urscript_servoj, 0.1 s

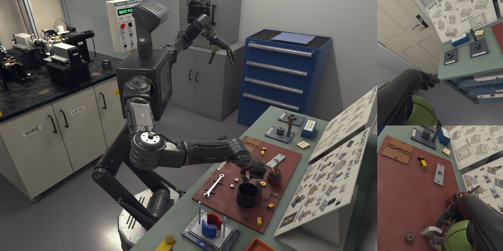R joints 80 70 -96 100 97 -40 -12, 481 -293 50, -6 7 -100, 79 61 0, 6, tips 15 31 125, 16 62 125, 6 43 74, -10 40 66, -22 39 59. L joints 83 82 -40 136 91 -98 52, 333 302 306, 0 0 -100, -100 0 0, 96, tips 15 12 123, 21 -106 124, 4 -106 125, -13 -107 122, -28 -104 102. Torso joints 435. Base. Camera 376 -1083 775, -13 84 -53, 99 15 -1
servoj([1.3914, 1.2230, -1.6677, 1.7438, 1.6888, -0.6988, -0.2174]) # right
rq_move(238) # right
set_thumb([0.015, 0.031, 0.125]) # right
set_index([0.016, 0.062, 0.125]) # right
set_middle([0.006, 0.043, 0.074]) # right
set_ring([-0.010, 0.040, 0.066]) # right
set_little([-0.022, 0.039, 0.059]) # right
servoj([1.4491, 1.4392, -0.7032, 2.3793, 1.5839, -1.7107, 0.9008]) # left
rq_move(0) # left
set_thumb([0.015, 0.012, 0.123]) # left
set_index([0.021, -0.106, 0.124]) # left
set_middle([0.004, -0.106, 0.125]) # left
set_ring([-0.013, -0.107, 0.122]) # left
set_little([-0.028, -0.104, 0.102]) # left
set_torso([0.435])
set_base([0.000, 0.000, 0.0000])

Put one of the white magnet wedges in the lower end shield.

rq_move(255) # right
set_thumb([0.015, 0.037, 0.125]) # right
set_index([0.016, 0.058, 0.125]) # right
set_little([-0.021, 0.040, 0.059]) # right
set_base([0.000, 0.000, 0.0001])
